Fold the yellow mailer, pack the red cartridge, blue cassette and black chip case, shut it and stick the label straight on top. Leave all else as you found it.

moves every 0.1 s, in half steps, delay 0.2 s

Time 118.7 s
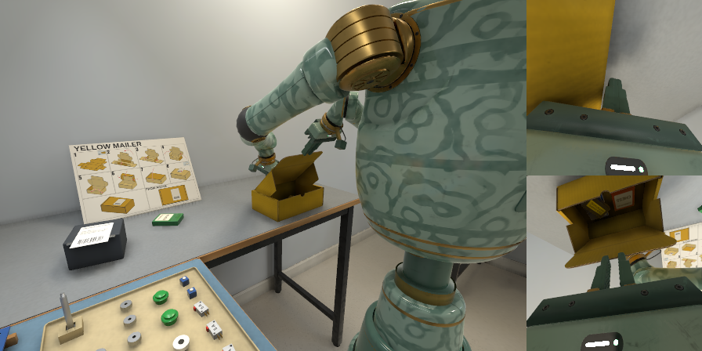C514 R537535462459572556419499442015e615519472 L506579497511596526443485581000e493506414

R504552496e510508499
R500556504500502498500e510502503 L502502500500500500500
R495556512498502498500
R490552517 L504502498
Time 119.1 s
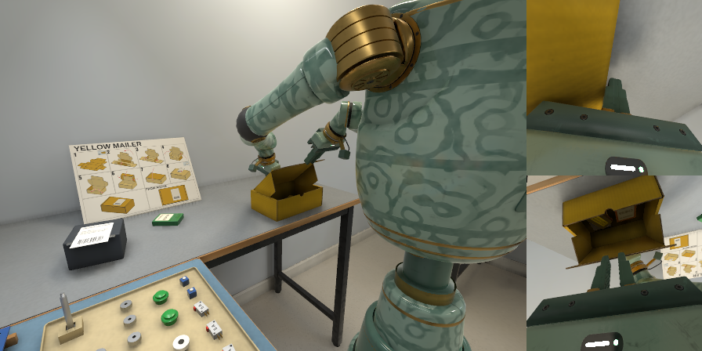C514 R539542460459573555419499441015e617522472 L506579497511596527443484580000e493506414

R488548519498500498500
R486542525495500493500
R483534527487502491500
R486526521481502486500 L502502500504498502500
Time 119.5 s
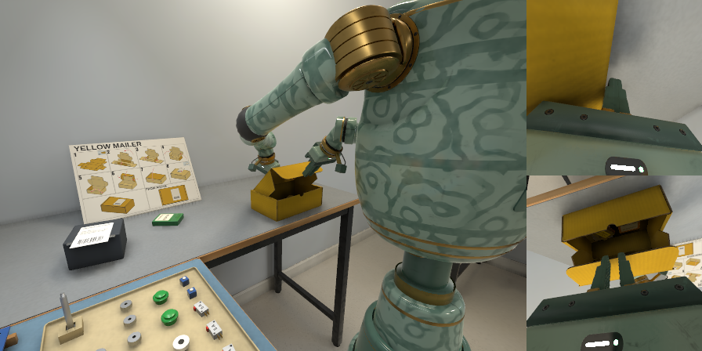C514 R537555462461575553419500441015e618521473 L506579497511596525443485581000e493506415

R490518515477502484500e487482509 L502502500508498505500
R495514510477500486500 L502502500510500505500
R497512508479500486500 L500502502511500507500
R500514504483500486500 L498502502513498509500
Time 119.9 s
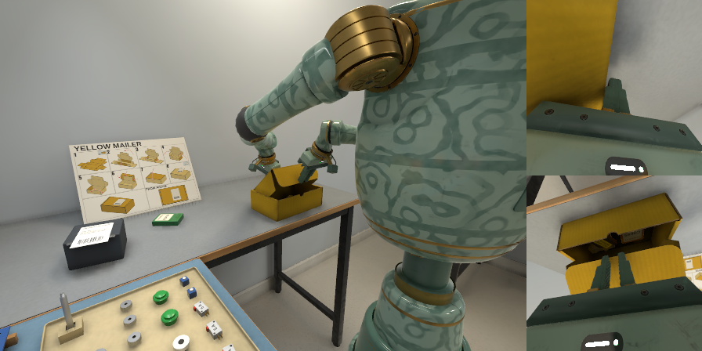C514 R534560466469584544419500442015e616519474 L506578497510596527443483581000e492506414

R500514500485502489500 L500500502515498510500
R502516496483502488500 L498500502515498510500
R502516496483500488500 L500498502517500510500
R502520498483500488500 L500498502519500512500
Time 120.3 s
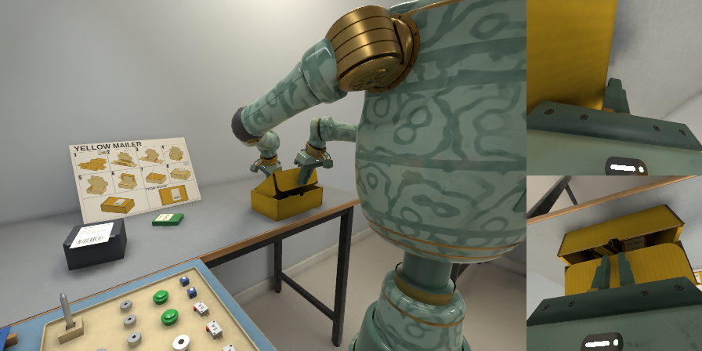C514 R534563466479593530419500442015e614518474 L506578498504593535445473579000e489506411

R502522498485500489500 L498498502521498512500
R502524498485500489500 L498498502521498512500
R502522498485500490500 L498496502521500514500
R502514498 L500498502515500510500
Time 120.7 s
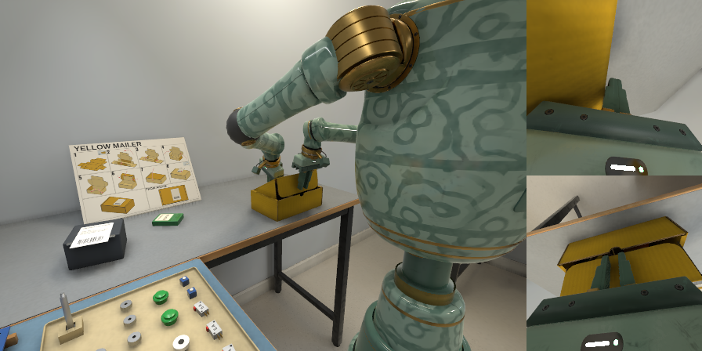C514 R535568466487598518419500442015e612518472 L505577498496588547447458574000e487508407

R500504498498502498500 L500500500
hold
hold
R507494493
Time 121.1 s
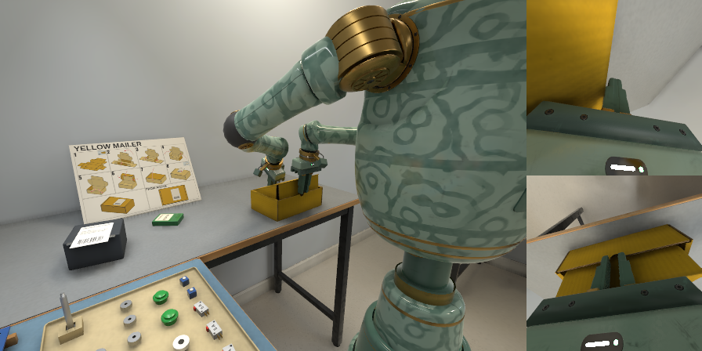C514 R535570465491599513419500442015e611518472 L505576499492584553450450571000e486509405

R516488483
R530482481 L498500500511500507500
R542478486 L498498502521500516500
R550472501 L498498502524498518500
